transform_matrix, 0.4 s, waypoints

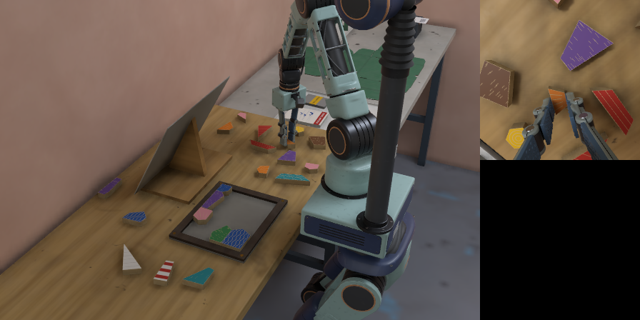R 339 -310 33, 0 1 -100, 46 89 0, 21. Base. Camera -345 1352 1086, 39 -75 -54, -89 -46 -1
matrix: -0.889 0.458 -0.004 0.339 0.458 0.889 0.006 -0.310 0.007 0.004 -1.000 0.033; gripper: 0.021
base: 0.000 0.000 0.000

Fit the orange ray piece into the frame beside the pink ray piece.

matrix: -0.956 0.292 -0.007 0.345 0.292 0.956 0.001 -0.260 0.007 -0.001 -1.000 0.067; gripper: 0.016
base: -0.001 0.000 0.000
